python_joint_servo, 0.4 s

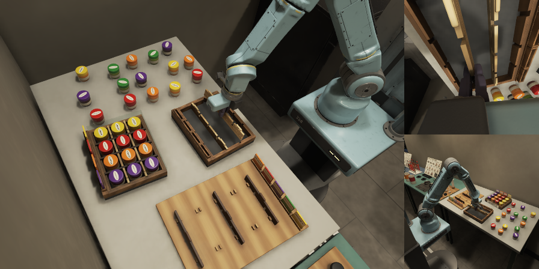R joints 35 32 12 124 -12 21 -114, 461 -177 80, 14 1 -99, 99 -1 14, 5. Torso joints 529. Base. Camera 911 247 861, -36 -41 -84, -83 54 9
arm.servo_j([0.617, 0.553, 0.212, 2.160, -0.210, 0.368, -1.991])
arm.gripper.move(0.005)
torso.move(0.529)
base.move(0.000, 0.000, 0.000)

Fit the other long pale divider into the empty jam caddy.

arm.servo_j([0.620, 0.556, 0.211, 2.159, -0.211, 0.366, -1.992])
arm.gripper.move(0.000)
